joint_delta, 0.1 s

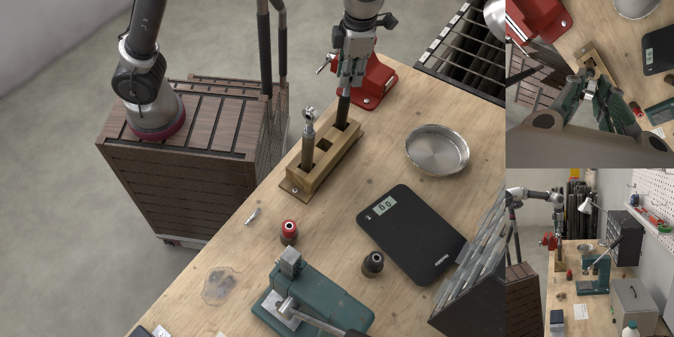R joints -93 19 82 0 79 172, 301 478 253, 0 0 -100, 98 20 0, 22. Camera 1003 432 950, -51 -15 -84, -18 98 -7

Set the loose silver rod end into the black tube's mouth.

R500499503500494501523
